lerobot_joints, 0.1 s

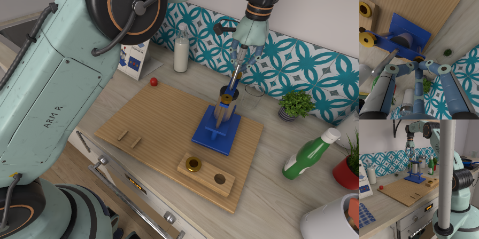R joints 16 36 53 1 85 -24, 589 -161 258, 0 -1 -100, 99 16 0, 1, tips 0 -9 145, 7 4 144, -7 4 144. Torso joints 300. Base. Camera 72 -299 590, 54 36 -77, 60 -80 5
{"j1.pos": 15.5, "j2.pos": 35.9, "j3.pos": 53.3, "j4.pos": 1.4, "j5.pos": 84.7, "j6.pos": -24.5, "grip.pos": 1, "thumb_x.pos": 0.0, "thumb_y.pos": -9.5, "thumb_z.pos": 144.5, "index_x.pos": 7.3, "index_y.pos": 3.7, "index_z.pos": 143.9, "middle_x.pos": -7.1, "middle_y.pos": 3.8, "middle_z.pos": 143.9, "t1.pos": 300.4, "forward.pos": 0.0, "left.pos": 0.0, "turn_left.pos": 0.0}

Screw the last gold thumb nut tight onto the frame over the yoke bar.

{"j1.pos": 15.4, "j2.pos": 35.9, "j3.pos": 53.2, "j4.pos": 1.0, "j5.pos": 84.8, "j6.pos": -48.5, "grip.pos": 0, "thumb_x.pos": 0.0, "thumb_y.pos": 1.5, "thumb_z.pos": 138.7, "index_x.pos": -6.5, "index_y.pos": -4.2, "index_z.pos": 135.0, "middle_x.pos": 6.8, "middle_y.pos": -4.1, "middle_z.pos": 135.0, "t1.pos": 300.4, "forward.pos": -0.2, "left.pos": 0.1, "turn_left.pos": 0.0}
